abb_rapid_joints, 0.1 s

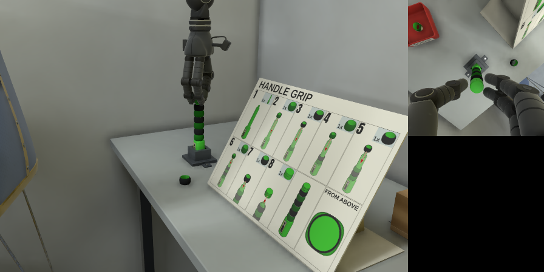R joints 134 -8 -114 100 -52 38 -42, 591 274 198, 0 0 -100, -45 -89 1, 30, tips 0 -27 176, 15 26 178, -15 26 178. Torso joints 546. Camera 521 -776 431, 7 94 -32, 100 -8 0
MoveAbsJ [133.8,-7.6,-113.7,100.1,-52.4,37.7,-41.8], vmax, fine, tool0;
g_MoveTo 30.5;
Set_thumb [0.0,-27.2,176.2];
Set_index [15.2,25.9,177.9];
Set_middle [-15.2,25.6,178.1];
Set_torso [546.3];

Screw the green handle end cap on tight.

MoveAbsJ [136.5,-8.4,-116.5,100.9,-46.9,38.9,-64.9], vmax, fine, tool0;
g_MoveTo 30.6;
Set_thumb [0.0,-27.1,176.2];
Set_index [15.2,26.4,177.9];
Set_middle [-15.2,26.0,178.2];
